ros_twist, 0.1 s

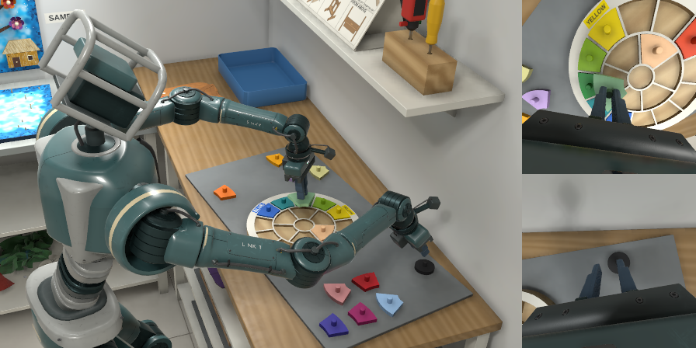R 721 -311 74, 55 2 -84, -1 -100 -3, 28. L 601 28 87, 11 -5 -99, -84 -55 -6, 11. Base. Camera -363 -1215 1179, 46 70 -55, 84 -55 1

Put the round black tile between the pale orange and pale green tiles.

right_twist: {linear: {x: 0.027, y: -0.044, z: -0.029}, angular: {x: -0.03, y: -0.15, z: 0.07}}
right_gripper: {position: 0.028}
left_twist: {linear: {x: -0.002, y: -0.026, z: -0.028}, angular: {x: -0.06, y: -0.04, z: -0.37}}
left_gripper: {position: 0.000}
cmd_vel: {linear: {x: 0.000, y: 0.000}, angular: {z: 0.00}}
